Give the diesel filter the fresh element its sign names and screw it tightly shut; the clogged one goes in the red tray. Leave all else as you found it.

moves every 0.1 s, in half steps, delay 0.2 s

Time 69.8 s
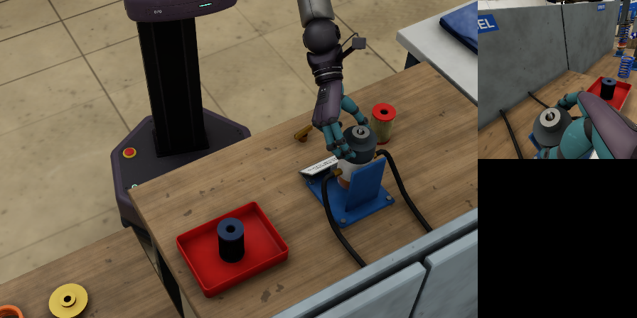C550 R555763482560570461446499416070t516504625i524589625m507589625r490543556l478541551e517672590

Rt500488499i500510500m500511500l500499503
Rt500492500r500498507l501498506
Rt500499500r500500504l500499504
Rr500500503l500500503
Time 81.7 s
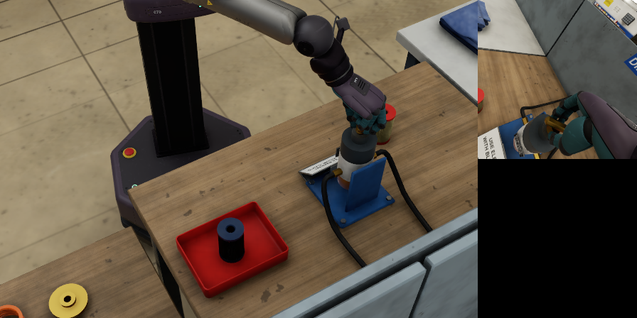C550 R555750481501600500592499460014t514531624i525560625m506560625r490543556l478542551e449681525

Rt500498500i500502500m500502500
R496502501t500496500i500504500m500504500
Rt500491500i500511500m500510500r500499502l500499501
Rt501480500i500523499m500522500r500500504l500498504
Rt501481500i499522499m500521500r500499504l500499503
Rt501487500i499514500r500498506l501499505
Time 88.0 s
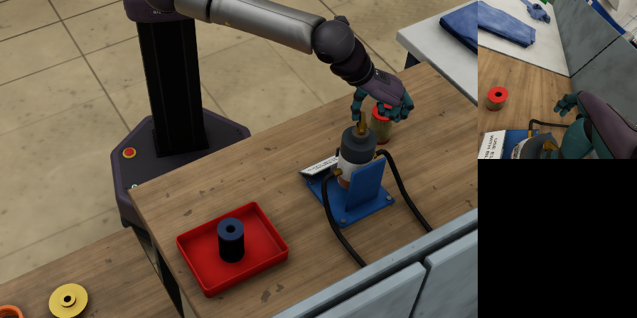C550 R565748486499600500600501503069t513501624i524584625m506585625r490540566l479539560e459693522

R489500446500492500500t498511500
R466500455500492500500t495508500
R446500469499492498500t493504500
R440500491499494498500t492499500
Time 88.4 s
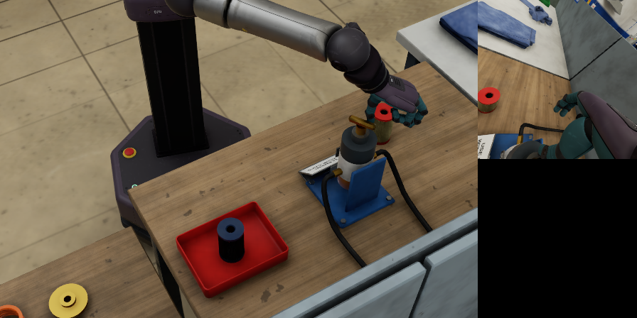C550 R570748481499600500600501507060t522510625i524584625m506585625r490540566l479539560e468698523

R440500516500492500500t493494500e434496486
R453500538500492500500t497491500
R477498553500492500500t500490500
R498498556500494500500t503492500
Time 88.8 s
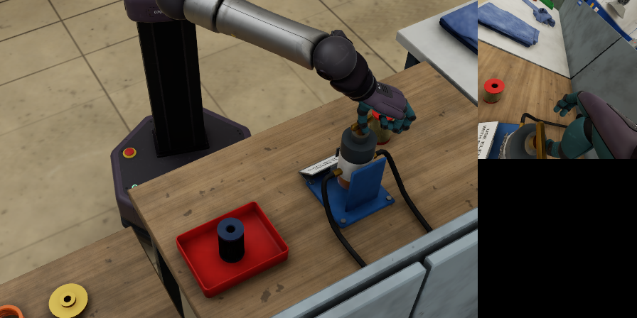C550 R562748478500600500599500511052t512518624i524584625m506585625r490540566l479539560e462697521

R514498547t504495500
R512498528500496500500t506499500i500489500m500490500
R497496502i500488500m500488500
R478496483t504502501i500488500m500488500
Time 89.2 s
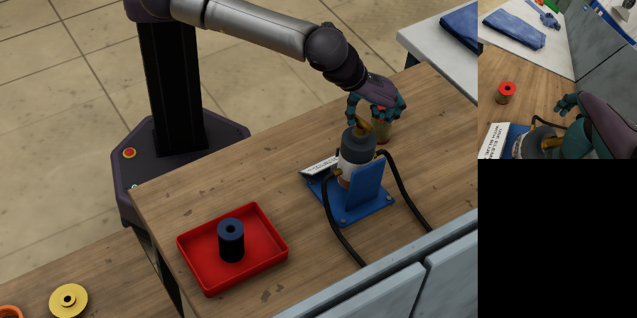C550 R560748486500600500599501515064t510505624i524584625m506585625r490540566l479539560e456696521

R465494468i500489500m500489500
R463492465t502516500i499495499m500496499r500500499l500500499
R468494472t503536494i498488496m500489495r500500497l500500498
R480494485t500502499i500498500m500498500r499500500l500501500
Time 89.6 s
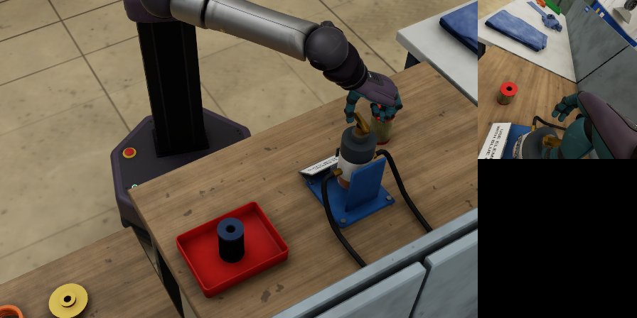C550 R559748485499600500599501516050t514505624i524570625m506571625r490540566l479539560e456696521

Rt499502500r500500501l500500501
Rt499498502
R497498500t500503501
Rt500505500
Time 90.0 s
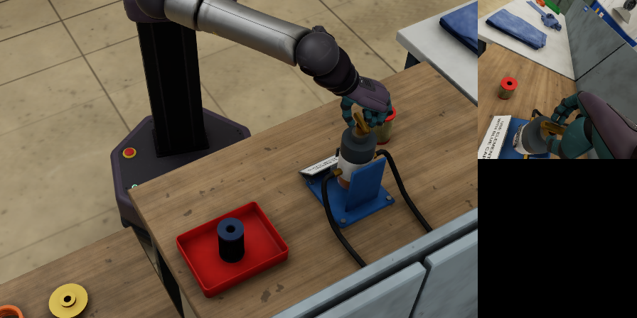C550 R556747481500600500599500516030t515520624i523565625m506565624r490540565l479539559e454696520

Rt501511498i499495499m500495499l500500499
R497498502500502500500t500504500i500501500m500500501l501500500
R497498502500520500500t501513497i499494498m500495498r500500499l500500499
R497498502500542500500t499497501i500503501m500502501r499500500l500500501e473472504
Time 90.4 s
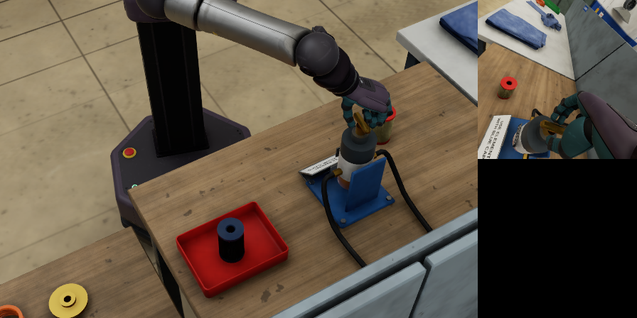C550 R556747481500600500599501516024t515526624i524565625m506565625r490540566l479539560e454696520

R497498502500572500500r499500500
R497498502499596498500t499494501i501504501m500503501r500500501
R497498502499610498500t500497500
R497500502499616498500t500499500e539364573
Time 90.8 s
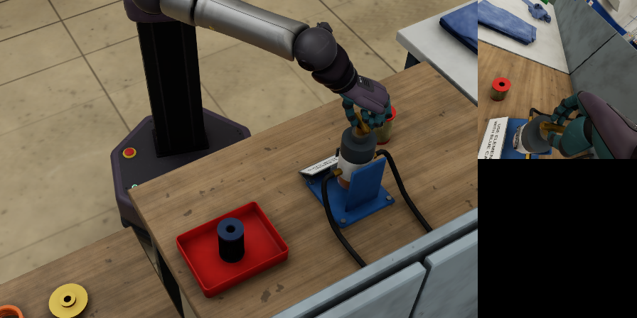C550 R556747481499600500600501491022t515529624i523565626m506566626r489540566l478539560e450688522

R496500501500616500500l500500499
R494500499499616498500t501502500m500497499
R493496497499612498500t502505499i499498499m500496498r500500499
R493496497499606498500t503512497i499495498m499492497r500500497l501501498e595454568
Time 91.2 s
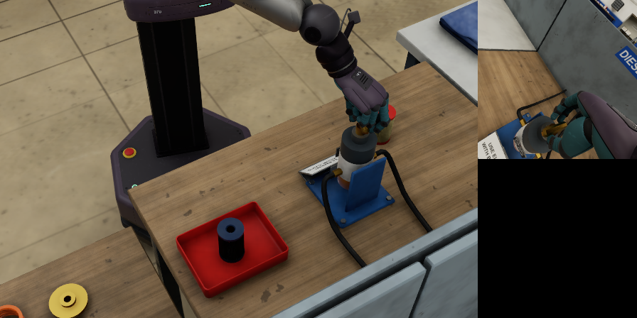C550 R556747481499600500581501441027t514526624i524566625m507569626r490540567l478539560e455671531

R493496497499596498500t503519495i499491498m499488496l501501497
R494496499497586500500t504526491i499489497m498483494r500500497
R494496499498576501500t505527490i499491497m498482493r500500497l501500498
R493496500498570501500t506520493i499496499m498484495r500500497l500500498
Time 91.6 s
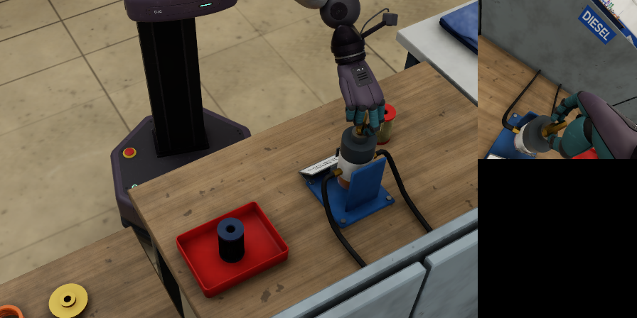C550 R556747481500600501536501407022t513529624i523561624m508570626r490540564l479540558e470661543

R493496500500564500500t507513496i500500501m498487496r500500497l500500498
R494496502500560500500t507508498i500503501m498490497r500500497l500500498
R494496502501554502500t506504499i500504501m498492497l500501498e546534502
R496496501501550502500t505502500i500504501m499494498r500501497l500501498
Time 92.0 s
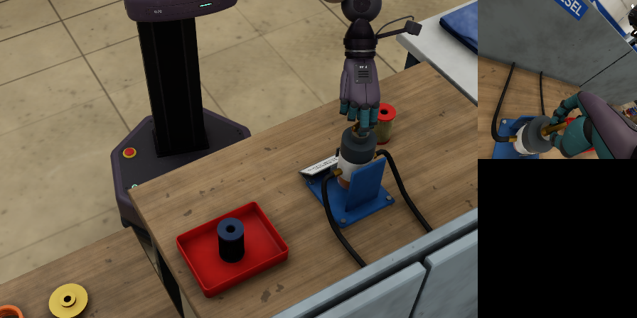C550 R556747481500600500498500400015t512533623i523556623m508569626r490540561l479540555e480662547

R497498502501548502500t503501500i501504501m499495498l500501498
R497498502500544500500t501501500i501503501m499497499r500502499l500501499
R498498504500540500500t501501500i501503501r500501501l500500501
R498498504500536500500t502501500r500500503l501499502
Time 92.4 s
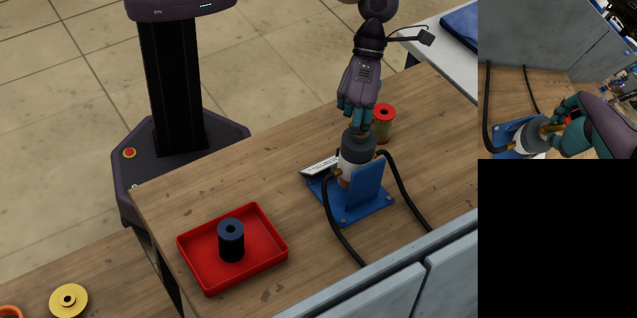C550 R555747481500600500470500405020t515530624i523561624m507567625r490541558l478541552e486667547

R496498505500532500500t503501500m499497499l501499503
R496500505501530502500i500501500r500499503l501499503
R496500505501526502500m499496499r500500503
R495500506t504502500l500499502
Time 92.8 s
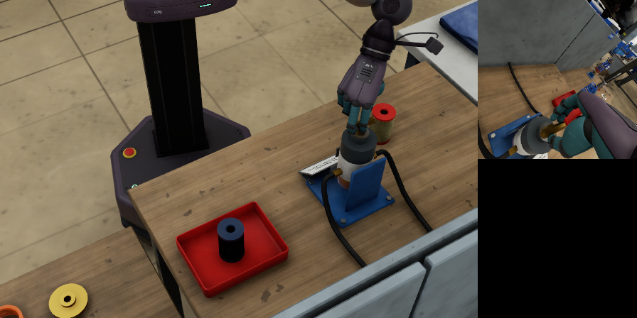C550 R556747480500600500451500413024t512528624i524564625m507570626r490541560l479540554e491671548

hold
Rt505502500r500500501l500500501
Rl500500501
hold
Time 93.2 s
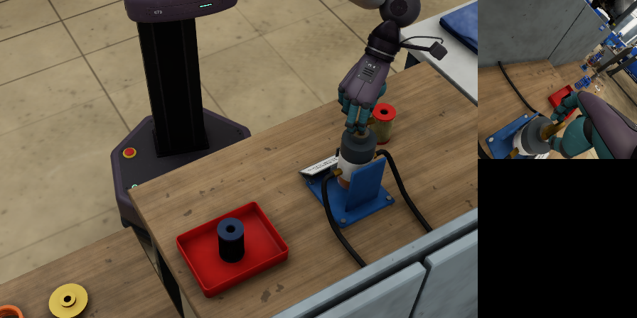C550 R556747480500600500442500418026t511527624i524564625m508571627r490541563l479539557e494674548

R495500506502500499500t504501500m498496499
R495500506502480499500t502500500m499498500
R495500506502456499500t500499500i500501500m500501500
R495500506501432502500t500497500i500503500m500503500e443452492
R496498505500418500500t499495500i500506500m500505500
R498488504500432500500t501487500i500515500m499512499r500500501l500500501
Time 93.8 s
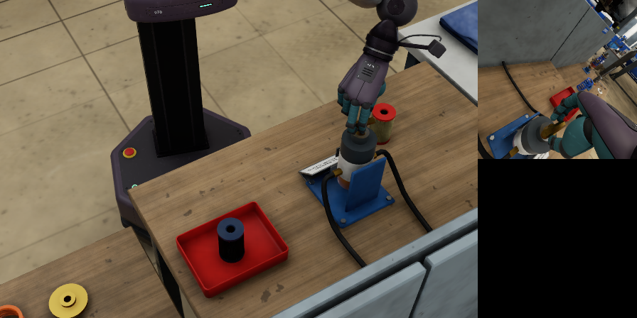C550 R556747481500600500449500414027t511527624i524565625m508572627r491541563l479539558e492672548

R498470504t503496500i500505500m499500499r500500502
R494442509498484494500t503491500i500510500m499505499l500500501
R486418515496498488500t503497500i500503500m499500499l500500501
R471418525494506477500t502491500i500509500m499507499r500499501
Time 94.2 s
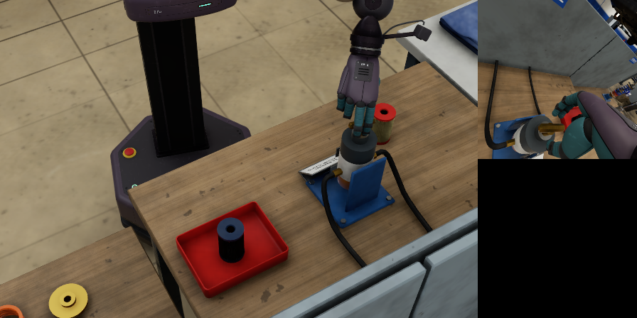C550 R555745481499600500484500401046t512517624i524576625m507580626r491541564l478539558e482664547

R459432536491512467500t501497500i500503500m499502500
R452456546490514458500t500492500i500508500m500508500
R447472550488516455500t500496500i500504500m500503500e427428559
R445482551489516454500t500491500i500509500m500508500
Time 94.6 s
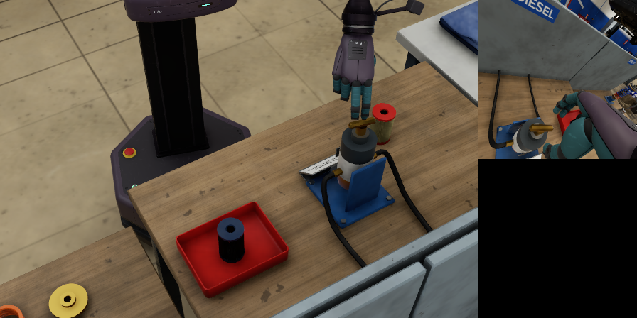C550 R553734484509600497483498401057t515511624i524582625m506583625r491540566l478539559e475654552

R447486553488516455500t500496500i500504500m500504500
R447486553489514454500t500492500i500508500m500508500
R447486553488514455500t500495500i500504500m500505500
R447486550490514455500t500493500i500507500m500507500
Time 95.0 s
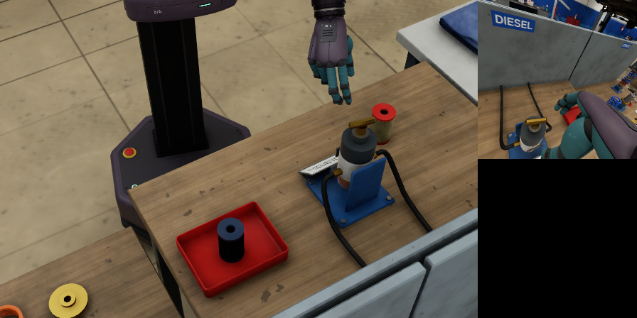C550 R546730491533594488474497404071t515504625i524590626m506590625r491540566l478539559e464643563

R450488547490514458500t500495500i500505500m500505500
R460492541493512466500t500496500i500504500m500504500
R470494531494510475500
R482496520498506484500
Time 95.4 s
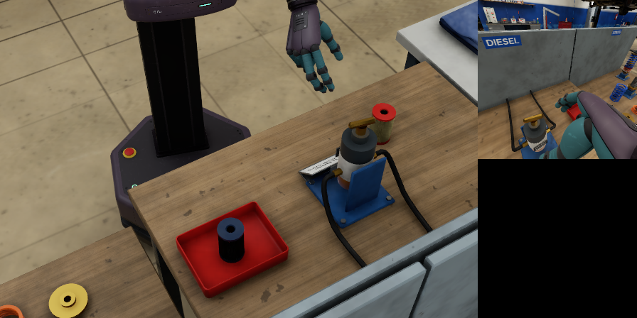C550 R539727499553582479466498406086t515496625i524598626m506597625r491540566l478539559e458636575

hold
hold
hold
hold
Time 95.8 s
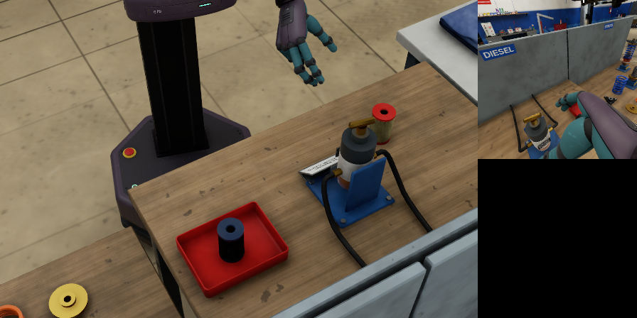C550 R536726502561575475462500407090t515494625i524599626m506599625r491540566l478539559e456634580

hold
hold
hold
hold
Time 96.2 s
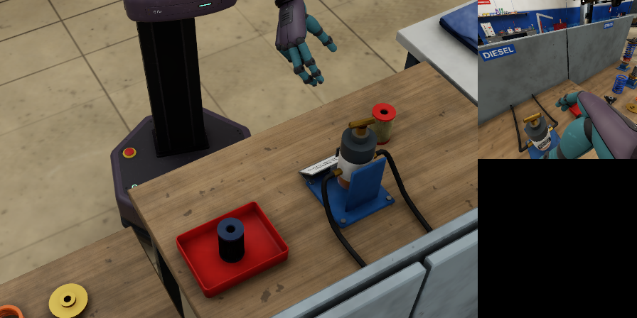C550 R536726502562575475462500408090t515494625i524599626m506599625r491540566l478539559e456634580

hold
hold
hold
hold
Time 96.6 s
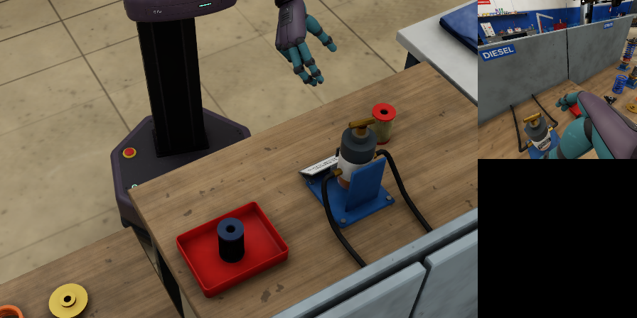C550 R536726502562575475462500408090t515494625i524599626m506599625r491540566l478539559e456634580

done
